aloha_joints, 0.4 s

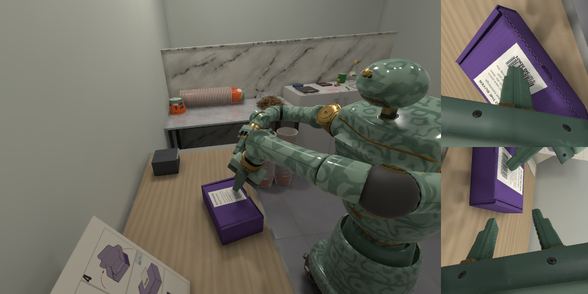R joints 61 76 -36 131 -118 43 -87, 562 -215 137, 68 61 -41, 31 26 91, 50. L joints 125 6 -100 80 -103 73 -85, 611 -85 99, 27 -33 -91, -59 69 -42, 0. Torso joints 144. Base. Camera 774 467 567, -18 -86 -47, -97 24 -6
[2.189, 0.112, -1.742, 1.401, -1.796, 1.273, -1.489, 0.00, 1.068, 1.320, -0.636, 2.293, -2.051, 0.749, -1.512, 0.45, 0.144, 0.000, 0.000, 0.000]

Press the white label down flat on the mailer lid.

[2.167, 0.115, -1.755, 1.420, -1.814, 1.251, -1.463, 0.00, 1.069, 1.318, -0.637, 2.291, -2.052, 0.750, -1.514, 0.45, 0.144, 0.000, 0.000, 0.000]
